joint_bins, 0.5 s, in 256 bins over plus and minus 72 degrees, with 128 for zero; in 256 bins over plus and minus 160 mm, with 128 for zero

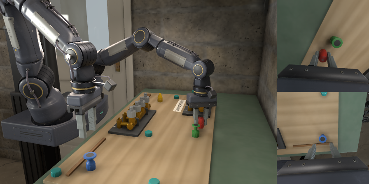R joints -22 8 -41 117 -17 51 -9, 349 -337 145, 0 0 -100, 1 -100 0, 46. L joints -15 71 1 45 -22 71 -41, 642 41 49, 0 0 -100, -91 -42 0, 27. Torso joints 512. Base. Camera 715 -909 447, -32 91 -27, 94 33 -3

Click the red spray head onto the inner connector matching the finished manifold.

128 128 128 128 128 128 128 107 113 95 119 180 135 112 182 0 128 128 128 128
